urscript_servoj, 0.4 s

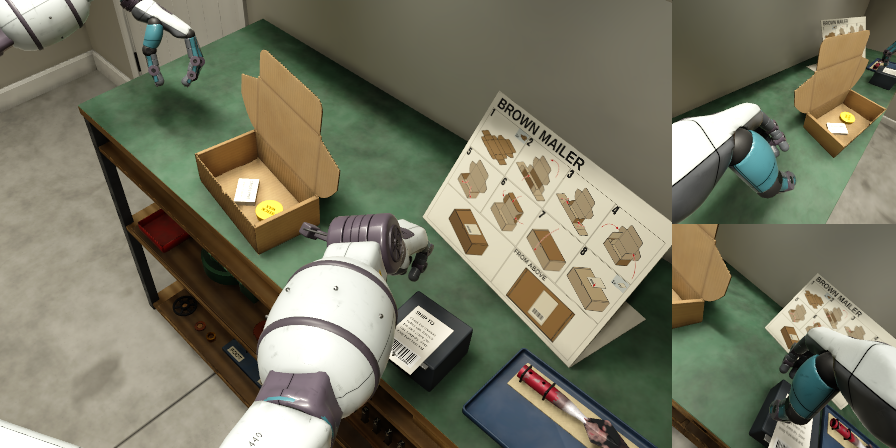R joints 100 66 -90 96 66 -46 29, 788 -403 976, 3 0 -100, 98 17 3, 50, tips 22 21 153, 30 92 155, 6 92 154. L joints 78 39 -38 62 86 -84 -8, 837 316 996, -38 -35 -85, -86 48 18, 37, tips 21 -29 153, 30 -87 154, 6 -87 154. Torso joints 500. Base. Camera 243 -848 1866, 46 50 -73, 73 -69 -1
servoj([1.7463, 1.1475, -1.5741, 1.6720, 1.1560, -0.7976, 0.5117]) # right
rq_move(147) # right
set_thumb([0.022, 0.021, 0.153]) # right
set_index([0.030, 0.092, 0.155]) # right
set_middle([0.006, 0.092, 0.154]) # right
servoj([1.3570, 0.6760, -0.6547, 1.0797, 1.5024, -1.4633, -0.1373]) # left
rq_move(175) # left
set_thumb([0.021, -0.029, 0.153]) # left
set_index([0.030, -0.087, 0.154]) # left
set_middle([0.006, -0.087, 0.154]) # left
set_torso([0.500])
set_base([0.000, 0.000, 0.0000])

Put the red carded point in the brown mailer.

servoj([1.7383, 1.1816, -1.5703, 1.4672, 1.3224, -0.7257, 0.2860]) # right
rq_move(154) # right
set_thumb([0.022, 0.025, 0.153]) # right
set_index([0.030, 0.091, 0.155]) # right
servoj([1.3559, 0.6743, -0.6560, 1.0754, 1.5019, -1.4631, -0.1396]) # left
set_thumb([0.021, -0.030, 0.153]) # left
set_torso([0.501])
set_base([0.000, 0.000, 0.0001])
